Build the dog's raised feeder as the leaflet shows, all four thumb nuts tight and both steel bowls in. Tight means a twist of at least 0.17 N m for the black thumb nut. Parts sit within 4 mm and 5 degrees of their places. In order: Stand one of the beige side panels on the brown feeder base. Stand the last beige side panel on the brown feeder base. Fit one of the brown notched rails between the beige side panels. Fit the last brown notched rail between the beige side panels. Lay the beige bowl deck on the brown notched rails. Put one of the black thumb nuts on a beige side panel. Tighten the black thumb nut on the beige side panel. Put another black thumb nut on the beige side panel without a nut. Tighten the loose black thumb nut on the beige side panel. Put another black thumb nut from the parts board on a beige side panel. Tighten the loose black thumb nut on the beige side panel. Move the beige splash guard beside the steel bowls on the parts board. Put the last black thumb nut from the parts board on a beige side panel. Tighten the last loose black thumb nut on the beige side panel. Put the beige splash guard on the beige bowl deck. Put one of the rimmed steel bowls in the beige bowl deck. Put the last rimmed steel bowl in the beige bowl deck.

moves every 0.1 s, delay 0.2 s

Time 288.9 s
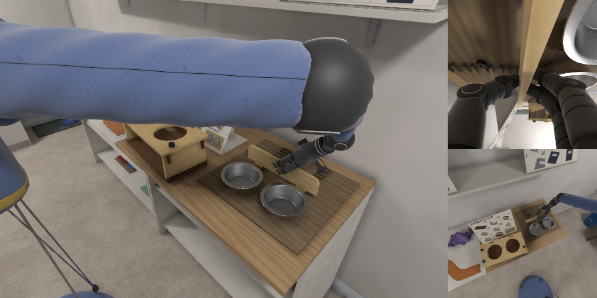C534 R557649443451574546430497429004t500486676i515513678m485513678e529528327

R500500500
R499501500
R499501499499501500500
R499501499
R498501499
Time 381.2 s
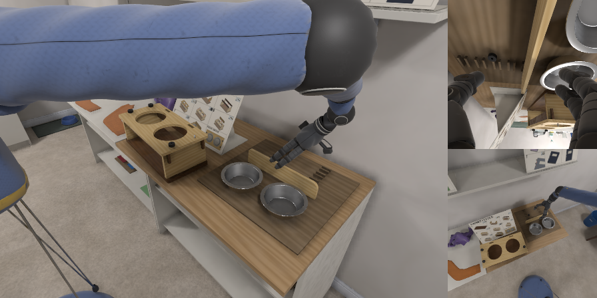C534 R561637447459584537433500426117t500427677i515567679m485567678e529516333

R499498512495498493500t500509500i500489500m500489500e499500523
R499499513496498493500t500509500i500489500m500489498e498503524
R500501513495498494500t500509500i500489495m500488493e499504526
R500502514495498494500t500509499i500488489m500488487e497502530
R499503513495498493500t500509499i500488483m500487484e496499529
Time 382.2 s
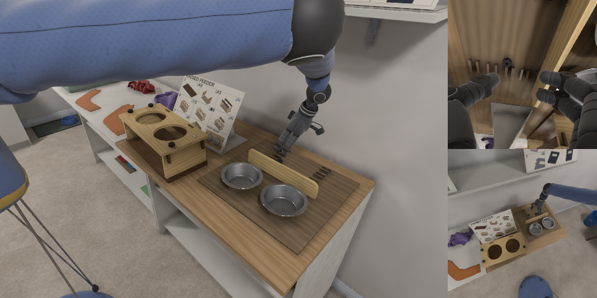C534 R563640460478596519439502421055t500454673i515532661m485532661e527513354

R499504512495498494500t500505500i500498500m500499500e494508529
R499503511495498493500t500501504i500494498m500495498e493506529
R499501512495498493500t500498500i500499500m500499500
R499502511495498493500t500500497i500501500
R499501511495498494500t500505496i500501500m500500501
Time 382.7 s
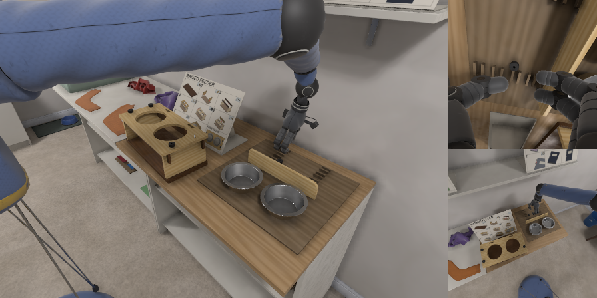C534 R564642467488599510442501419038t500468661i515528660m485529660e525514367

R499503510495498494500t500503499i500502501m500501501
R499506509496498494500m500501500e492512525
R498511505e495519516
R499514500e497520509
R499514498499500499500e497519509
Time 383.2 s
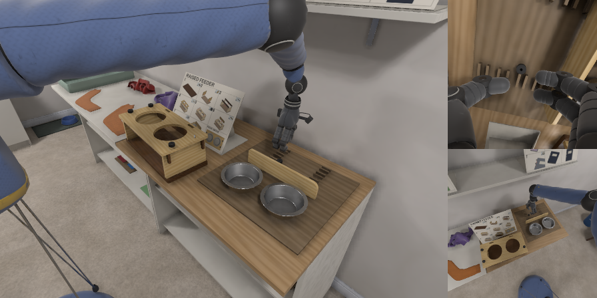C534 R564645472498600501445500416036t500470659i515528660m485528660e521514379

R498514499e497517510
R498513501e497515510
R498513500e498513509
R498508499
hold
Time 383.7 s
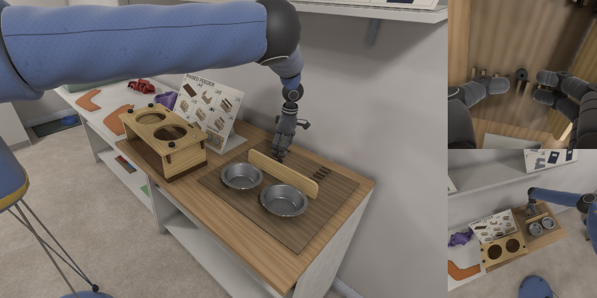C534 R564653473500600500445500416036t500470659i515529660m485529660e521521382

hold
R498498500
hold
hold
R499506500
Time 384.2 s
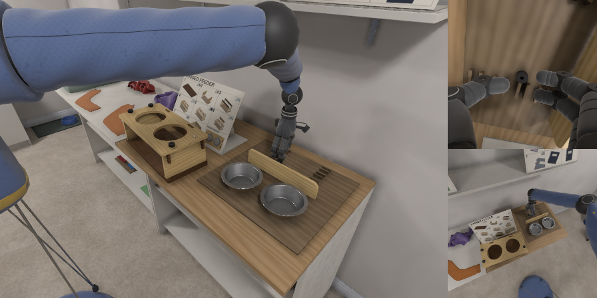C534 R564656472500600500445500416036t500470659i515529660m485529660e521522382

R499514499
R498519499
R499518499
R499517499
R499513500501500500500
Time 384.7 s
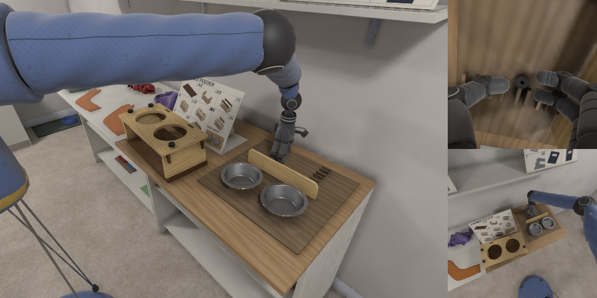C534 R564663473500600500445499416036t500470659i515529660m485529660e520526383

R498507500
hold
hold
Rt500504500i500495500m500496500
Rt500505500m500495500
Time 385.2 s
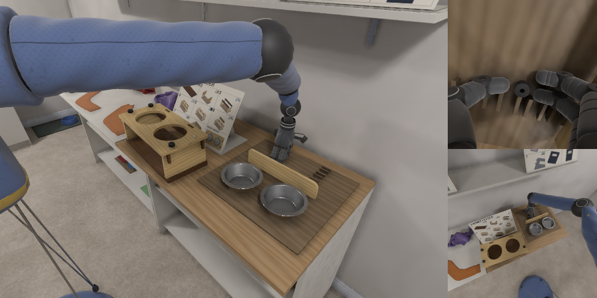C534 R564668472500600500445500416036t500470659i515529660m485529660e520530384

Ri500495500
Rt500503500i500495500m500495500
Rt500503500i500495500m500495500
Ri500495500m500495500
Rt500503500i500495500m500495500
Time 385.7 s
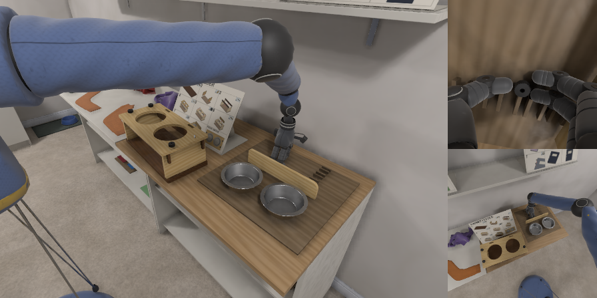C534 R564668473500600501445500416025t500475659i515522660m485523660e520530384

Rt500504500i500495500m500495500
Rt500504500i500495500m500495500
Rt500499500i500495500m500501500
Ri500495499
Ri500495500m500501499
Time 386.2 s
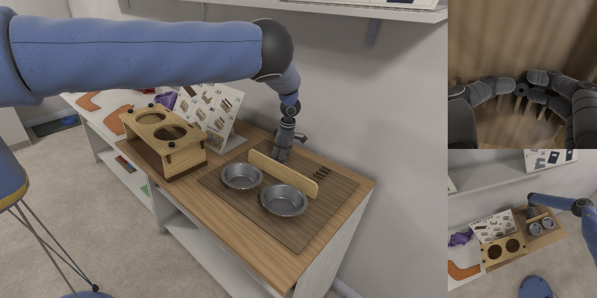C534 R564668473500600500445500416016t500478659i515515660m485518661e520530384

Ri500495500
R499498499i500495500
R502498495t500504498i500500499m500498499
R506498492t500506498i500500499m500497499
R508498490
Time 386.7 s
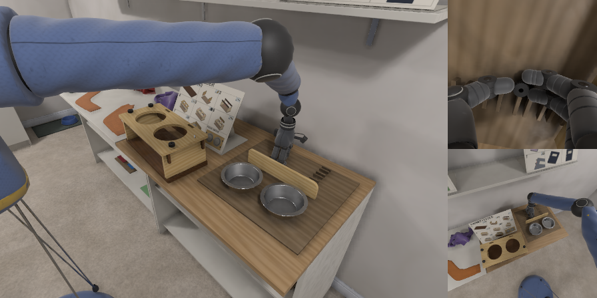C534 R564668472500600500445500416015t500477659i515508660m485519660e520530384

R507498491m500496499
R504498494
Rt500502500m500497499
Rt500501500m500499500
Rt500499500i500501500m500501500
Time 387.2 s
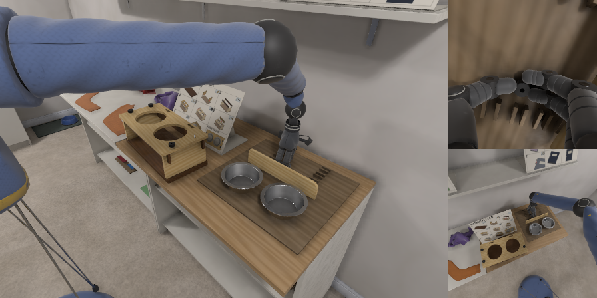C534 R568668469499600500445500416012t500480658i515509659m485519660e521530382

Rt500498499i500503500m500502500
Rt500496499i500504500m500504499
Rt500495500i500505500m500505500
Rt500492501i500516501m500508500
Rt500495500m500504500
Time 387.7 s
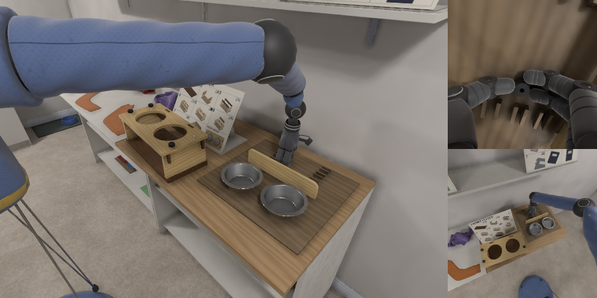C534 R568668469500600500445500416017t500477658i515511659m485522660e521530382

hold
hold
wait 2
Rt500501501
hold
hold
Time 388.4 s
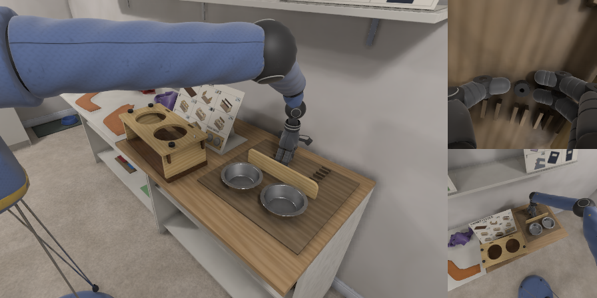C534 R568668469500600500445500416033t500471658i515527660m485527660e521530382

R496498502
R494499505500500499500t500504500i500495500m500496500
R495499505t500505500m500495500
Ri500495500m500495500
Rt500503500i500495500m500495500
Rt500502500i500495500m500495500
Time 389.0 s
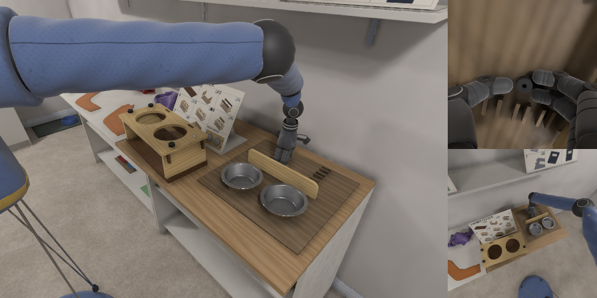C534 R567668470500600500445500416025t500475659i515523660m485524660e520530383

Rt500503500i500495500m500495500
Rt500503500i500495500m500495500
Rt500504500i500495500m500495500
Rt500499500i500498500m500498500
Rt500503498i500498498m500498499
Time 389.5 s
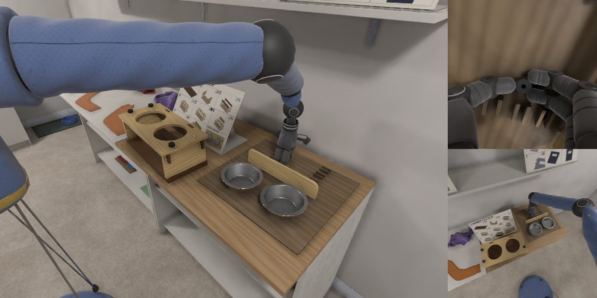C534 R567668470500600500445500416015t500479659i515516661m485517660e520530383

Rt500506496i500495497m500496497
Rt500509494i500493496m500494496
Rt500508496
R498495499t500509496i500493497m500493497
R498483500500499500500t500508497
